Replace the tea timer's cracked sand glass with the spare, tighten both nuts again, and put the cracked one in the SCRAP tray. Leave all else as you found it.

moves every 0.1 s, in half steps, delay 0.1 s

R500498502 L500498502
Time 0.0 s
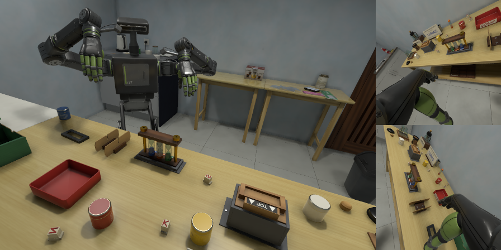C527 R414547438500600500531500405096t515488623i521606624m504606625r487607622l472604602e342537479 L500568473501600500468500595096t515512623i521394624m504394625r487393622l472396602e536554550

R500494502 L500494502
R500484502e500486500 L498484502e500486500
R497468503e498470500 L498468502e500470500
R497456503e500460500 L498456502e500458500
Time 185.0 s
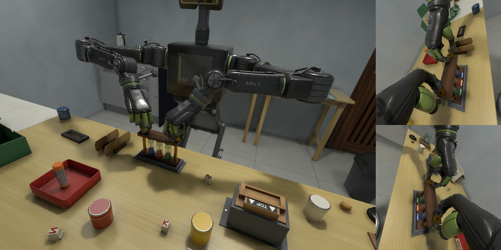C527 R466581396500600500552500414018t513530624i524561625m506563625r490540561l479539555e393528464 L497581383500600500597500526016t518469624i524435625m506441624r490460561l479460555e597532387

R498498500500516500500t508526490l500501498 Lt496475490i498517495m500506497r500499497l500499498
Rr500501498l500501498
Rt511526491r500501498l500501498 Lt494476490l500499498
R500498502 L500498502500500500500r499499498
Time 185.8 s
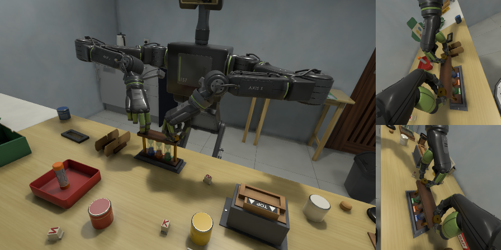C527 R466581396500600500536500407017t511530624i524561625m506563625r490541557l478541551e394528463 L497581382500600500600500509015t520468624i525434626m506441624r490458556l478458551e597533387

Rt512526490r500502499 Lt492477491r499499500
hold
hold
Lt499478492i497519494m500505499
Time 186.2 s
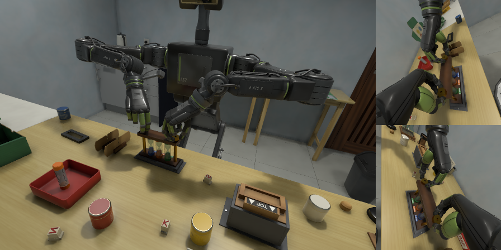C527 R466581396500600500537500407017t512530624i524561625m506563625r490543556l478542551e394528463 L497581382500600500599501510013t513466623i524434626m506443623r490457556l478458551e597533387

Lt507485495i497520493
Lt511485495i498515496m499507498
Lm499508496
Rt507520493i498491497m500490496 Li497514495
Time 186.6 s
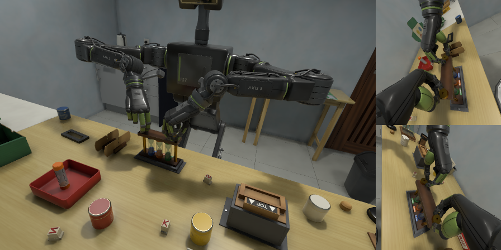C527 R466581397501600500537500407017t514530624i524561625m506563625r490543556l478542551e394528463 L496581382499600500600501510000t507457620i525438626m506446623r489457556l478458551e597533387

Rt502507498i499497499m500496499 L504500509t509494498i498508497m500501499r500501502l500501501
R498498500500500502500t500499500i500501500m500501500 L504500511500502498500t508512502i499497499m500488502r501503504l501502505
Rt500498500i500503500m500504500 Lt507523504i500489500m500480503r501502508l501503506
Rt500497500i500505500m500506500 L502498509500500498500t507525504i500488500m500482502r500501507l501502506
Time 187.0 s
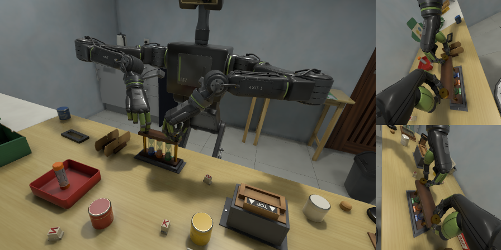C527 R466581397500600500537500407022t515526625i524563625m506562625r490543556l478542551e394528463 L496581382500600500600500509008t509461621i524436625m506439624r490459559l478460554e597533387

R500496500500498500500t500492499i500512500m500511500r500498504l500499504 L501498506t507521502i500491500l500501504
R502494500t500492500i499512500l500499503 L500494502500498500500t503507501i499497500r500500502
R502480500t500495500i500507500r500498507l501498505 L500482500t500499500l500500501
R501464504t500495500i500504500m500505500r500500504l500500503 L502464500t499501500i500495500m500495500r500500501
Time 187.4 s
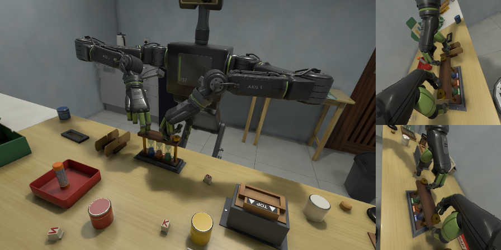C527 R465580396500600501538501407040t514519624i524575625m506574625r490541559l478541554e394527463 L497580383500600500600500510044t516484625i524425625m506425625r490460565l478461559e597532387

R497442514t501490500i500508500m500510500r500500504l500500503 L511442506t499507500i500491500m500491500
R492430529l500500502 L523428515m500492500
R487430550m500506500r500500502 L544430526i500495500
R482442566r500500502l501500501 L558442533
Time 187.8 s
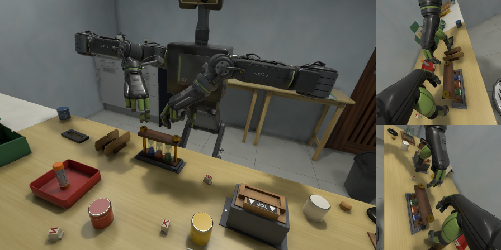C527 R464568400500600500538500407058t515510624i524583625m506583625r490541564l478540558e393523466 L500568385500600500600500510057t515489625i524417626m506417625r490460566l478461559e599528388

R482452566l501500501 L558452533
R484462556r500499501 L549462529
R488474538l500499501e492488539 L537474520e532488521
R493484523 L522482513
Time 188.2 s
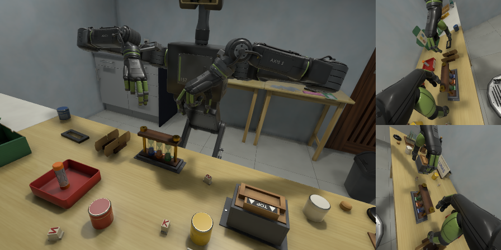C527 R460559413500600500538500407060t515509624i524584625m506584625r490540566l479540559e389519478 L512558391500600499599500510059t515490625i524416625m506416625r490460566l478461559e609525394

R497492512 L511492506
hold
R500498502
L500498502
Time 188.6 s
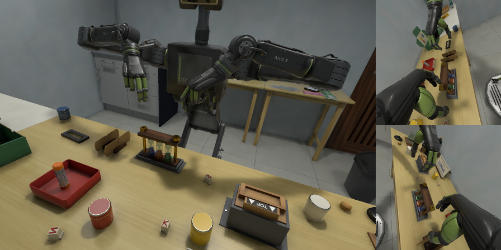C527 R460557415500600500538500407060t515509624i524584625m506584625r490540566l478539559e389518481 L514557392500600500599500510059t515490625i524416625m506416625r490460566l478461559e612524396

hold
hold
hold
hold
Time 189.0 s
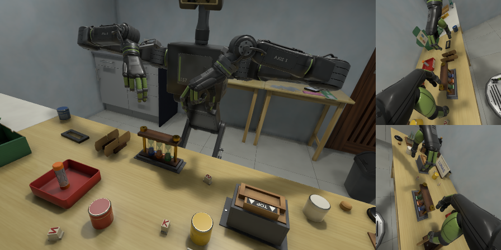C527 R460557415500600500538500407060t515509624i524584625m506584625r490540566l478539559e389518481 L514557392500600500600500510059t515490625i524416625m506416625r490460566l478461559e612524396

hold
hold
hold
hold
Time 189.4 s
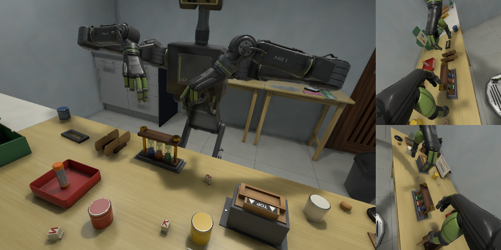C527 R460557415500600500538500407060t515509624i524584625m506584625r490540566l478539559e389518481 L514557392500600500600500510059t515490625i524416625m506416625r490460566l478461559e612524396

done
